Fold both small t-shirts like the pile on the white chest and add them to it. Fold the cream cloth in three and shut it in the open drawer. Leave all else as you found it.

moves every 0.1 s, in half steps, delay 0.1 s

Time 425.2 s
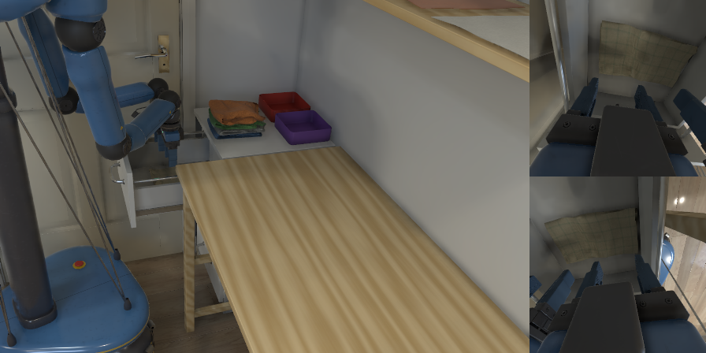C531 R432737653500600500534500406060e403681578 L417740685500600500535500406066e344683651

R500460500e500460500 L500460500e498460499
R500460500e500460500 L500460500e498460499
R500460500e500460500 L500460500e498460499
R500458500e500460500 L500458500e498460499
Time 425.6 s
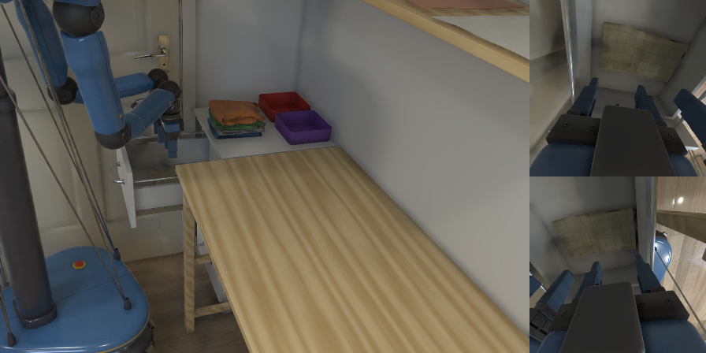C531 R432728652500600500534500406060e403672578 L417731685500600500535500406066e344674651

R500458500e500460500 L500458500e498460499
R500462500e500460500 L500462500e498460499
R498462499e500460500 L500460500e498460499
R498464499e500460500 L500462500e498460499
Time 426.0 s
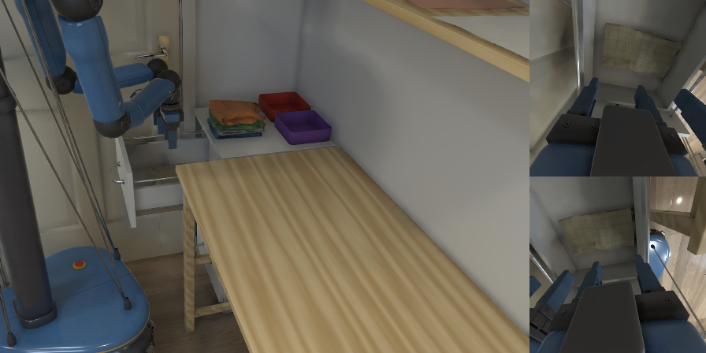C531 R432719652500600500534500406060e403663578 L417722685500600500535500406066e344665651

R500472500e500460500 L500472500e498460499
R500484500e500474500 L500486500e498474499
hold
hold
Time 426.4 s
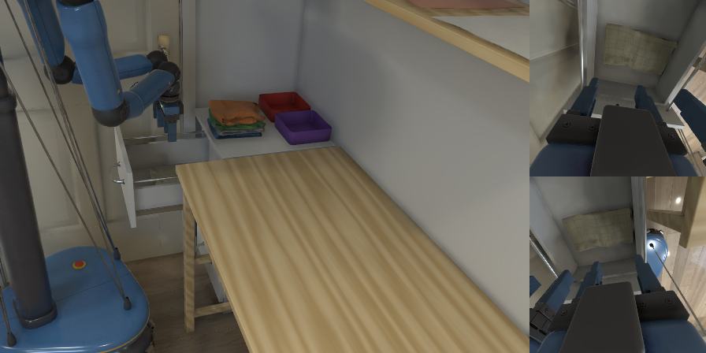C531 R432713652500600500534500406060e403655578 L417716685500600500535500406066e344657651

hold
hold
R497494486500500500506 L485498490501500498494
R494490470500500500516 L468498482501500496480
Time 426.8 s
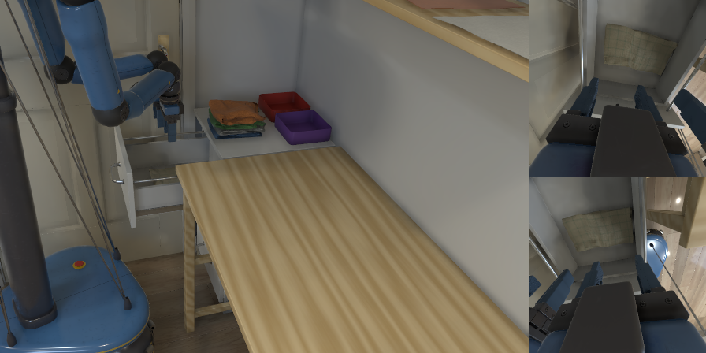C531 R432713652500600500534500406060e403655578 L417716685500600500535500406066e344657651

R490486453 L455496472502500494500
R487484444500500500526 L444496466503500493472
R486482441 L441496465503500493500
R486482441500500500508 L443496465503500493487
